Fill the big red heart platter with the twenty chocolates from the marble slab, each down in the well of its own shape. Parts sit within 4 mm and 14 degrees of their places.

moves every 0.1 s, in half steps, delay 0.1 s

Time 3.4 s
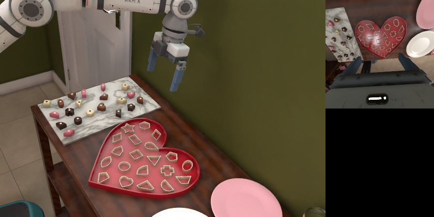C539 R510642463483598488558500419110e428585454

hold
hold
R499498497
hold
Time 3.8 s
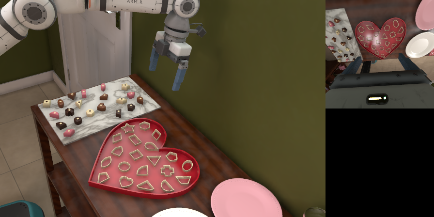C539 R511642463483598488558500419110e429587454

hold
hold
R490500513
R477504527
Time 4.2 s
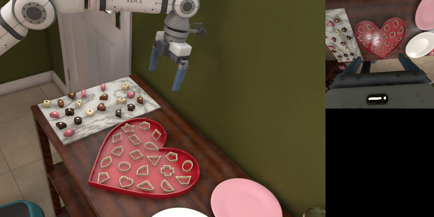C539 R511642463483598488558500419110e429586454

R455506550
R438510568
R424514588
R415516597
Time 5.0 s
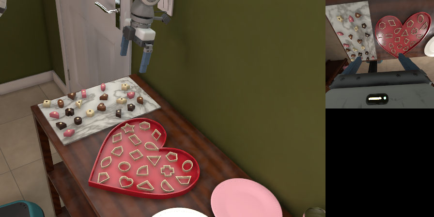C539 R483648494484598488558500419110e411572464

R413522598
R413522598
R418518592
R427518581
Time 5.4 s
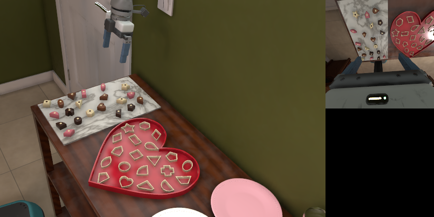C539 R468651511484598488558499419110e402568471

R447512557
R467508538
R485504517
hold
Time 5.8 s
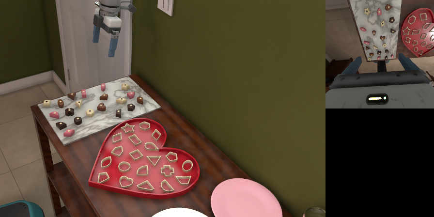C539 R456654524484598488558500419110e397567476

hold
hold
hold
R500508500501498498460
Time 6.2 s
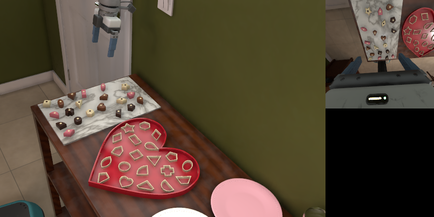C539 R456655524483598488558500419110e397567476

R501522503502494496460
R501550507504488495460
R501576512505482494460
R500602513509478491460
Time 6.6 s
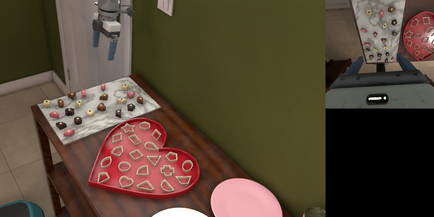C539 R456661525486598489563500422095e397568477

R500616515510476489460
R500628515511476490460
R500632515511476490465
R500626515510478492500
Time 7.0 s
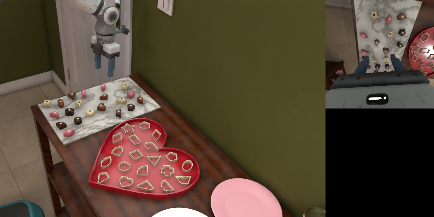C539 R456685528494600494575500433059e401572482

R499610513510480492500
R499582511508484493500
R499552506504490495500
R501522503
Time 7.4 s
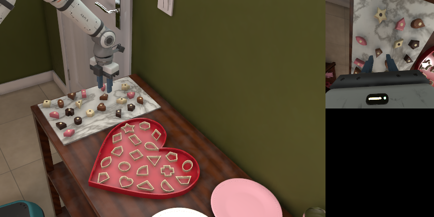C539 R456705530500600499582500443037e407580488

R500508500
hold
hold
R499512502
R499526502502498501500
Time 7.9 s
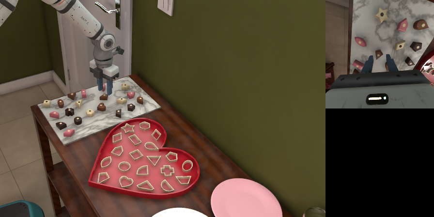C539 R456707531500600499583500444037e408581489

R499536502
R500536500
R500528500
R500520500
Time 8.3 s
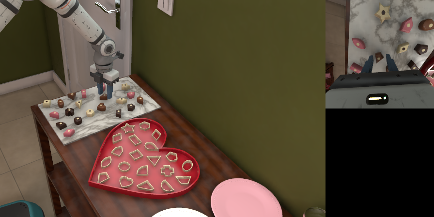C539 R456713531499600500583501445037e410584491

hold
hold
hold
hold
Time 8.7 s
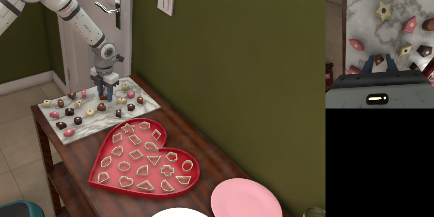C539 R456716531499600500583501445037e411586492

R500500500
R500500500501500498485
hold
hold
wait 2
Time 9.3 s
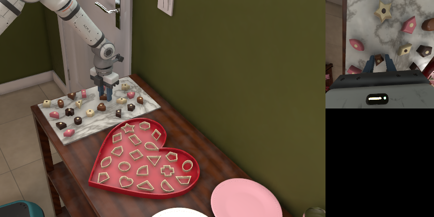C539 R456716531500600501583500445031e411586491

hold
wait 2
R498482499
R499464497
R502454486500498500500
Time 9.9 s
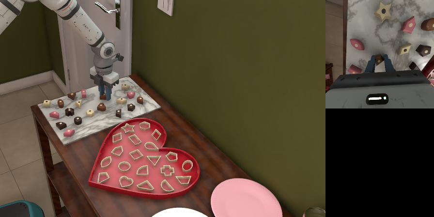C539 R456714531500600500583500445024e410585491

R504458467499494502500
R507470437499488502500
R510478412500484500500
R514490390498482499500
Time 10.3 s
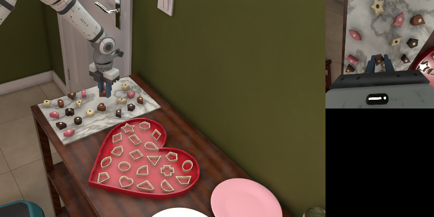C539 R457707522500600500586501450024e408579485

R517496378498480499500
R517500373498478499500
R515500372500478500500
R515498372500478500500
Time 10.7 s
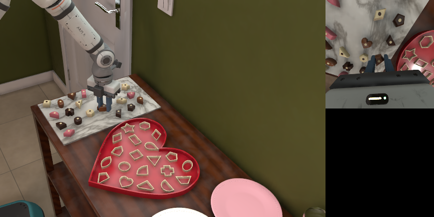C539 R460706498500600500593500462024e409574473

R517500373498478499500
R517500371498478499500
R515500372497478501500
R516498371497478501500
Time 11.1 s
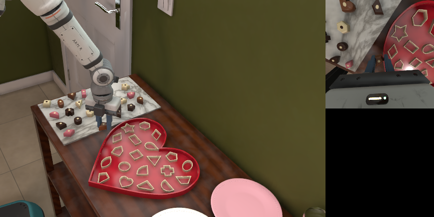C539 R463706473500600501597500477024e411571460

R517498373498478499500
R517500373498478499500
R517502373498478499500
R515510381498478499500
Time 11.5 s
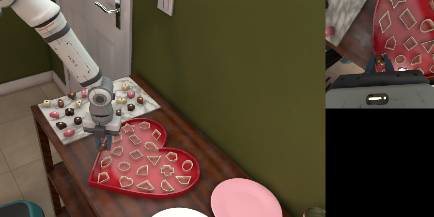C539 R466706451500600501600500490024e413570446

R513520396498482499500
R510524425498486499500
R507522452497492501500
R503512479
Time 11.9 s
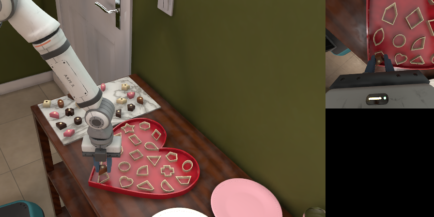C539 R469709429500600500600500504024e416573435

hold
hold
R500498500
hold
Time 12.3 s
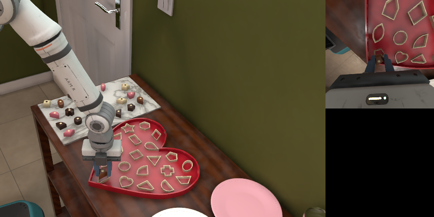C539 R469710427500600500600500505024e418574433

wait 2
R501512503
R502524505
R502528505
R501522503
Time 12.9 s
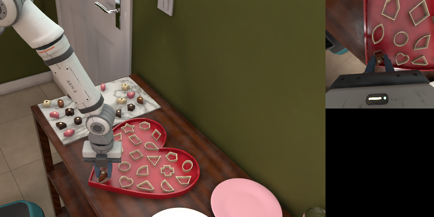C539 R469713428500600499600500505024e419576434

R499512502
hold
hold
R498494499501500498500
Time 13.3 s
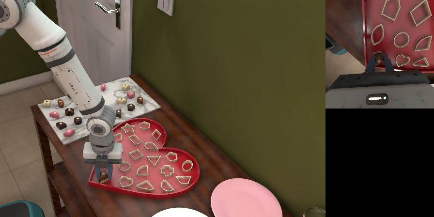C539 R469714428500600500600500505024e421577434

R498476499
R500466500
R499468502
R499490502
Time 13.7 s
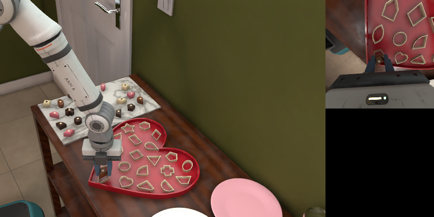C539 R469710428500600500600500505024e418574434

R499506502
R498510499
R500504500
hold
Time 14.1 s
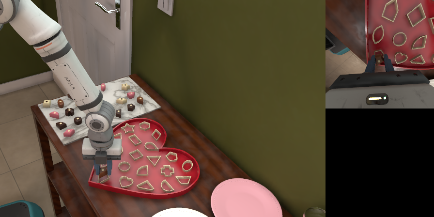C539 R469710428500600500600500505024e417574434

R500500500
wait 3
R500512500
R500524500
R500528500
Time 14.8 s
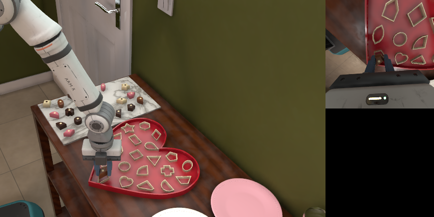C539 R469712428500600500600500505024e418574434

R500522500
R500514500
hold
hold
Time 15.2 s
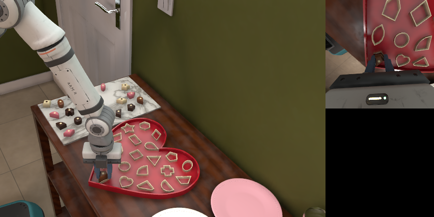C539 R469714428500600500600500505024e420576434

R500494500500500500500
R500478500
R500466500
R498468499
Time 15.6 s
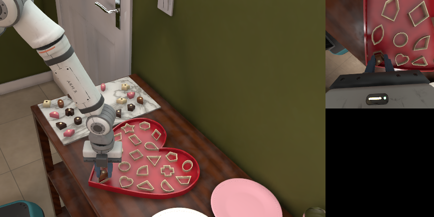C539 R469712428500600500600500505024e419576434

R500488500
R500508500
hold
hold
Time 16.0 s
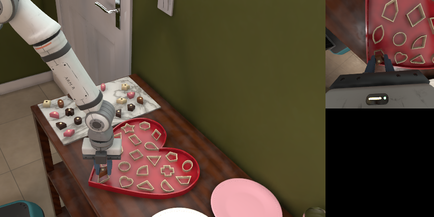C539 R469710428500600500600500505024e417574434

hold
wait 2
R500512500
R501524498
R501530498
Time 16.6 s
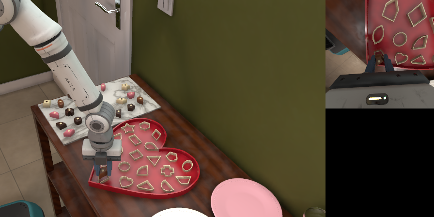C539 R469712428500600500600500505024e418574434

R500522500
R499512502
hold
hold
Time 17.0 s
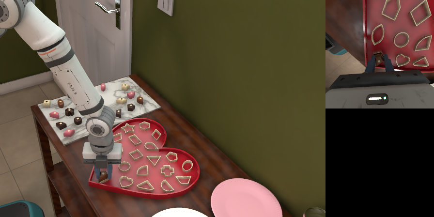C539 R469714428500600500600500505024e420577433

R500494500
R498478504
R498462514
R492456532
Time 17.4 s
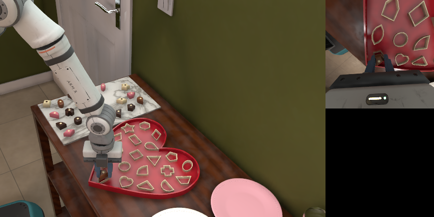C539 R469712429500600500600500505024e419576434

R489464561
R485478590
R479490612
R480496621
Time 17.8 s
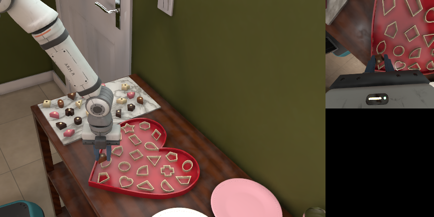C539 R467706442500600500600500505024e414571440

R478500624502500501500
R477500626
R476500628
R475500625
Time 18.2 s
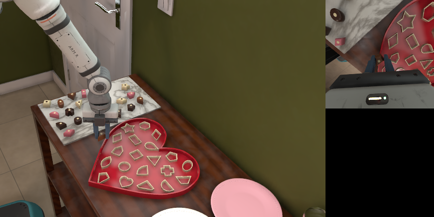C539 R462706467500600500600500505024e411570453

R478510615
R482520602
R487524576
R491522549
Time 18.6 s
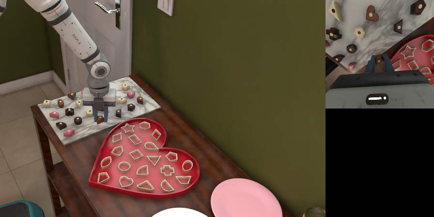C539 R458708489500600499600500505024e410572466

R497512521
R499504506
hold
hold
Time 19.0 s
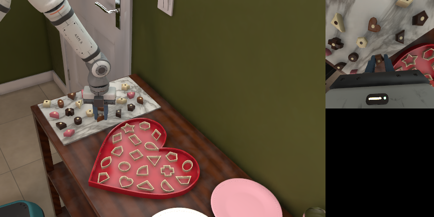C539 R457710493500600500600500505024e411574470

R500500500
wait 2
R500512500
R500524500
R500530500
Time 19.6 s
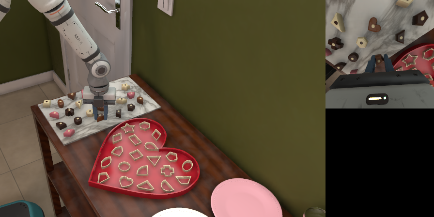C539 R457711493500600500600500505024e411574470

R500524500
R500514500
hold
hold
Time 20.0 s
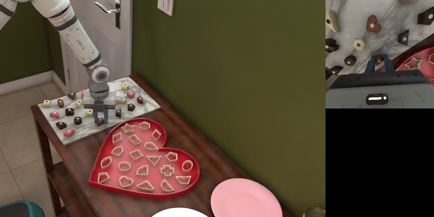C539 R457716493500600500600500505024e414577472

hold
R500500500500500500506
hold
hold
hold
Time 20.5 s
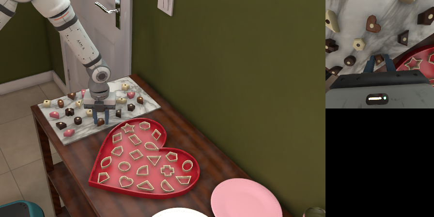C539 R457716493500600500600500505030e414577472

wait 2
R498492499
R498488499
R500488500
hold
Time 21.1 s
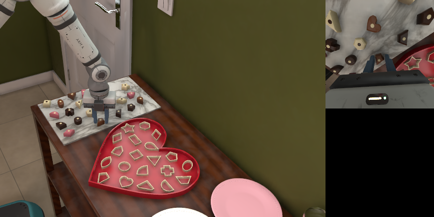C539 R457714493500600500600500505030e414577471

hold
hold
R500500500500500500492
hold
hold
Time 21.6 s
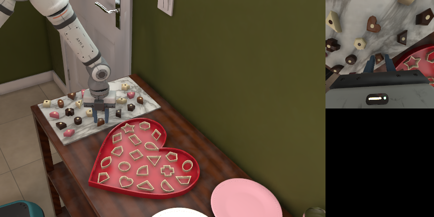C539 R457714493500600500600500505025e413576471

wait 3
R498482499
R500464496
R502454486
R506458468
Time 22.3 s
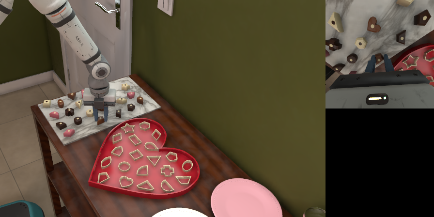C539 R457711493500600500600500505024e411574470

R511468439
R515478410
R518490389
R523498378
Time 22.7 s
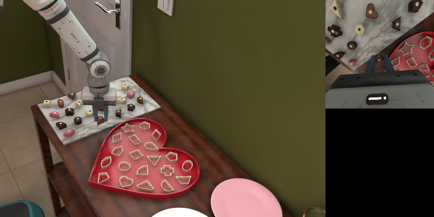C539 R459704482500600500600500505024e409570462

R523500374
R522500371
R521500373
R522502376
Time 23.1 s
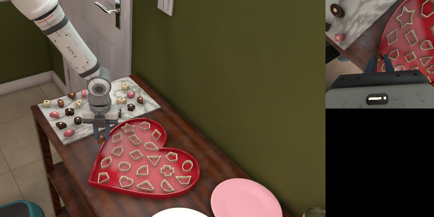C539 R464704457500600501600500505024e411569449

R522510385
R519520396
R513524424
R508522453
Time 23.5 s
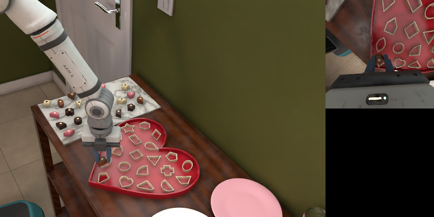C539 R468706434500600501600500505024e414571437

R503512479
R502504492
R501500498
hold
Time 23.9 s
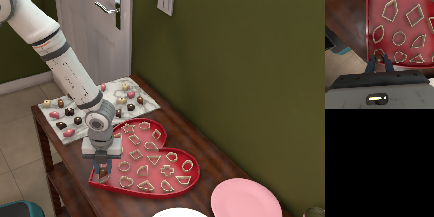C539 R469709428500600501600500505024e416573434

hold
R500512500498502499500
R500522500
R502528501
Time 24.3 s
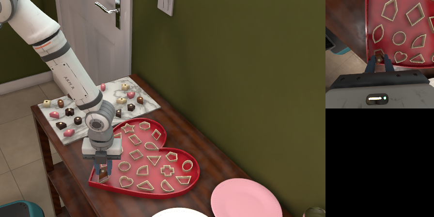C539 R469710428500600500600500504024e417574434

R502522501
R500512500
hold
hold
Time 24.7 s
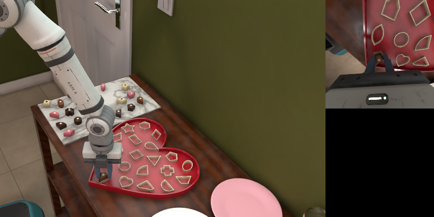C539 R469714428500600500600500504024e420576434

hold
R500500500500500500508
hold
hold
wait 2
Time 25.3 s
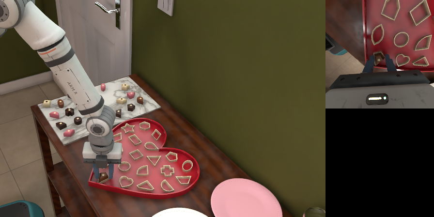C539 R469714428500600500600500504032e420576434

hold
R500482500500500500504
R497464501500502500500
R488454512500510500500
R477458527502522501500
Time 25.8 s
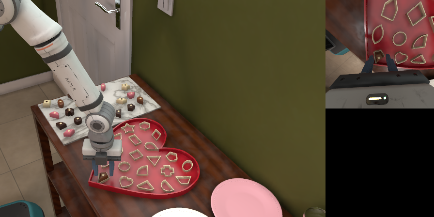C539 R469710428500600500600500503036e418574434

R458468553502544501500
R438480577500564500500
R420490597500578500500
R414496606502586501500
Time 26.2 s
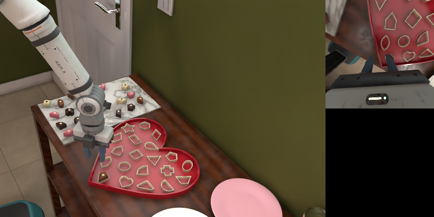C539 R459704440500600500595500469036e410568439

R412500609502590501500
R411500611502592501500
R409500612502592501500
R408502608502590501500
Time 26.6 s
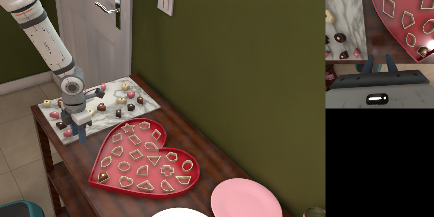C539 R442704462500600499560499420036e401563451

R414512599502584501500
R424522588504574502500
R444524564504556502500
R464520540502536501500
